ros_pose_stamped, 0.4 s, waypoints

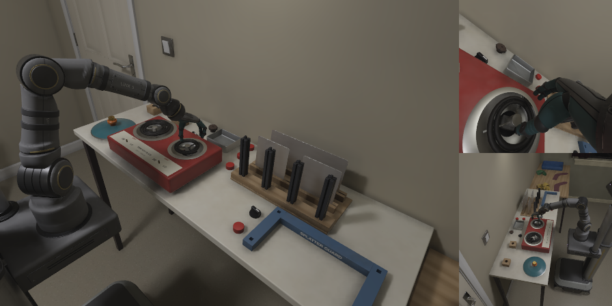R 525 -48 1002, 0 0 -100, 94 -34 0, 64, tips 13 1 105, 18 78 105, 3 78 106. Base. Camera -57 -743 1543, 62 54 -56, 67 -74 2
pose: {position: {x: 0.5246, y: -0.0479, z: 1.0020}, orientation: {x: 0.819, y: 0.574, z: 0.000, w: 0.002}}
gripper: {position: 0.0645}
thumb: {thumb_x: 0.0130, thumb_y: 0.0012, thumb_z: 0.1048}
index: {index_x: 0.0184, index_y: 0.0785, index_z: 0.1054}
middle: {middle_x: 0.0030, middle_y: 0.0781, middle_z: 0.1055}
base: {forward: 0.0000, left: 0.0000, turn_left: 0.000}

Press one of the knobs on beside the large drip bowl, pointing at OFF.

pose: {position: {x: 0.5255, y: -0.0481, z: 1.0083}, orientation: {x: 0.819, y: 0.574, z: 0.010, w: 0.009}}
gripper: {position: 0.0608}
thumb: {thumb_x: 0.0130, thumb_y: 0.0025, thumb_z: 0.1048}
index: {index_x: 0.0174, index_y: 0.0747, index_z: 0.1054}
middle: {middle_x: 0.0038, middle_y: 0.0751, middle_z: 0.1055}
base: {forward: -0.0001, left: -0.0002, turn_left: 0.000}
